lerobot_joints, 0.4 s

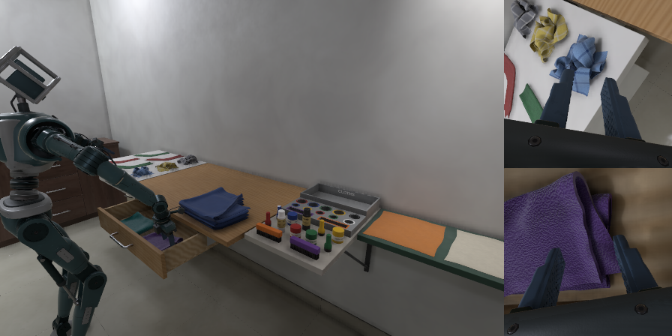R joints 48 82 -95 78 -66 34 -20, 340 -540 754, 20 16 -97, 1 -99 -16, 50. L joints 104 81 -129 138 16 -44 -166, 443 261 1003, 79 -19 -58, -61 -29 -74, 29. Torso joints 444. Base. Camera -189 -1526 1403, 71 64 -29, 66 -75 -1
{"right_j1.pos": 47.7, "right_j2.pos": 81.6, "right_j3.pos": -95.1, "right_j4.pos": 77.6, "right_j5.pos": -66.0, "right_j6.pos": 33.8, "right_j7.pos": -20.2, "right_grip.pos": 46, "left_j1.pos": 104.4, "left_j2.pos": 80.9, "left_j3.pos": -128.9, "left_j4.pos": 137.7, "left_j5.pos": 15.9, "left_j6.pos": -43.8, "left_j7.pos": -166.4, "left_grip.pos": 26, "t1.pos": 443.6, "forward.pos": 0.0, "left.pos": 0.0, "turn_left.pos": 0.0}

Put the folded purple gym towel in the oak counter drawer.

{"right_j1.pos": 51.6, "right_j2.pos": 86.8, "right_j3.pos": -93.9, "right_j4.pos": 85.2, "right_j5.pos": -77.4, "right_j6.pos": 37.0, "right_j7.pos": -10.0, "right_grip.pos": 42, "left_j1.pos": 104.4, "left_j2.pos": 80.9, "left_j3.pos": -128.8, "left_j4.pos": 137.7, "left_j5.pos": 15.9, "left_j6.pos": -43.8, "left_j7.pos": -166.4, "left_grip.pos": 26, "t1.pos": 443.6, "forward.pos": 0.0, "left.pos": 0.0, "turn_left.pos": 0.0}
